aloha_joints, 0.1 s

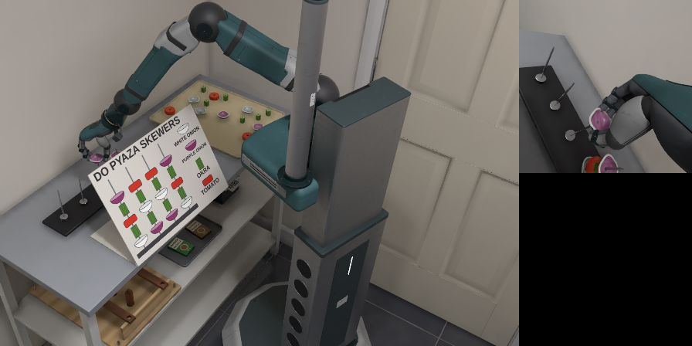R joints -43 52 93 -2 0, 515 444 149, 0 0 -100, 73 68 0, 32, tips 15 21 124, 21 68 126, 4 67 125. Torso joints 767. Base. Camera -851 987 1345, 56 -50 -66, -63 -78 5
[-0.749, 0.913, 1.627, -0.040, -0.002, 0.34, 0.015, 0.021, 0.124, 0.021, 0.068, 0.126, 0.004, 0.067, 0.125, 0.767, 0.000, 0.000, 0.000]

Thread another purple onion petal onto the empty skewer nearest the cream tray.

[-0.749, 0.954, 1.574, 0.016, -0.001, 0.18, 0.016, 0.030, 0.122, 0.021, 0.062, 0.124, 0.004, 0.065, 0.124, 0.767, 0.000, 0.000, 0.000]
